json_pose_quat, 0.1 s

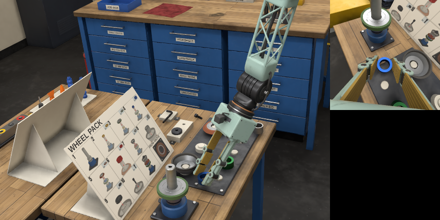R 723 369 53, 35 46 -82, 80 -60 0, 47. Camera 239 1397 977, 44 -74 -50, -88 -46 -9
{"arm": {"position": [0.723, 0.369, 0.053], "rotation": [0.134, -0.854, -0.424, -0.271], "gripper": 0.047}}

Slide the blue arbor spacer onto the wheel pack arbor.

{"arm": {"position": [0.726, 0.377, 0.100], "rotation": [0.136, -0.851, -0.432, -0.266], "gripper": 0.037}}
